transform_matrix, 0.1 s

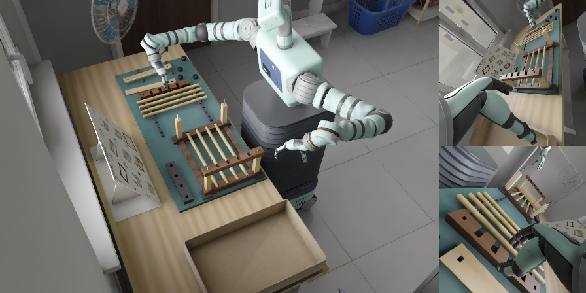R 507 -341 65, 0 11 -99, 0 99 11, 42, tips 13 12 104, 18 67 105, 3 66 105. L 299 463 281, 0 0 -100, -76 64 0, 81, tips 13 10 103, 18 -89 104, 3 -90 105. Base. Camera 962 1222 1489, -28 -58 -76, -90 43 1
right matrix: -1.000 0.002 -0.001 0.507 0.002 0.994 0.105 -0.341 0.001 0.105 -0.994 0.065; gripper: 0.042; thumb: 0.013 0.012 0.104; index: 0.018 0.067 0.105; middle: 0.003 0.066 0.105
left matrix: -0.644 -0.765 0.003 0.299 -0.765 0.644 -0.003 0.463 0.000 -0.004 -1.000 0.281; gripper: 0.081; thumb: 0.013 0.010 0.103; index: 0.018 -0.089 0.104; middle: 0.003 -0.090 0.105
base: 0.000 0.000 0.000

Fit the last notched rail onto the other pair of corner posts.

right matrix: -1.000 0.003 -0.001 0.507 0.003 0.994 0.105 -0.339 0.001 0.105 -0.994 0.057
left matrix: -0.644 -0.765 0.003 0.299 -0.765 0.644 -0.003 0.463 0.001 -0.004 -1.000 0.281
